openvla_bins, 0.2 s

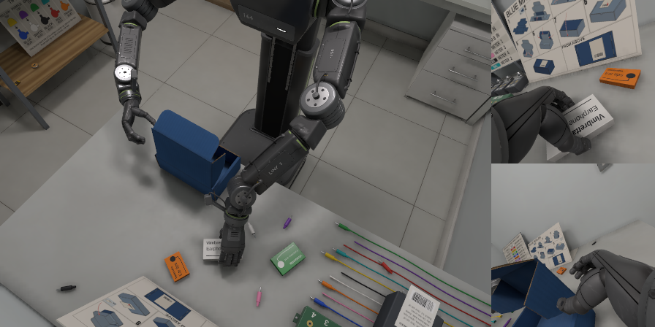R -287 -93 966, 79 61 -3, -57 71 -43, 44, tips 13 11 104, 17 68 106, 3 67 105, -10 67 102, -23 70 92. L -67 241 924, -27 49 83, -4 -87 50, 57, tips 13 -5 104, 18 -74 105, 4 -76 105, -10 -76 102, -23 -86 87. Base. Camera 1740, 3 -50 -86

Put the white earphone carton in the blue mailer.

128 128 128 128 128 128 139 128 128 128 128 128 128 128 128 128 128 128 128 128 128 128 128 128 128 128 128 128 127 128 127 128 128 128 128 128 131 128 128 131 128 128 129 129 128 128 128
